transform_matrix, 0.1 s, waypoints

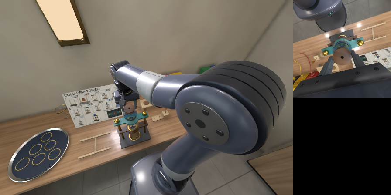R 372 110 367, -1 0 -100, 0 100 0, 57. Base. Camera 17 129 803, 66 -22 -72, -31 -95 0
matrix: -1.000 0.000 -0.009 0.372 0.001 1.000 -0.003 0.110 0.009 -0.003 -1.000 0.367; gripper: 0.057
base: 0.000 0.000 0.000

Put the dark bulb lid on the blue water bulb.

matrix: -1.000 0.007 -0.007 0.372 0.007 1.000 -0.004 0.110 0.007 -0.004 -1.000 0.358; gripper: 0.045
base: 0.000 0.001 0.000
